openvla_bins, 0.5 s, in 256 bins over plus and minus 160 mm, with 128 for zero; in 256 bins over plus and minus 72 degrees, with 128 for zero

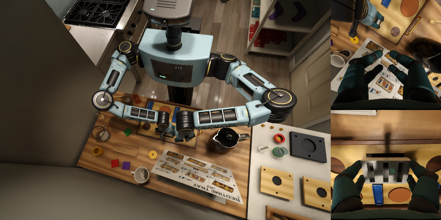R 6 134 1006, 8 39 92, -96 -21 18, 94, tips 19 -55 131, 19 55 132, -19 55 131, -19 -55 131. L 90 129 760, 9 39 92, 96 -28 2, 13, tips 19 15 131, 19 -14 131, -19 -14 131, -19 14 131. Base. Camera 1035, -9 -39 -92

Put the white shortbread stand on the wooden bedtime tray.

128 128 131 128 128 128 181 128 128 128 128 128 128 128 128 128 128 128 128 127 128 129 128 128 128 30 128 128 128 128 128 128 128 128 128 128 128 128 128 128 128
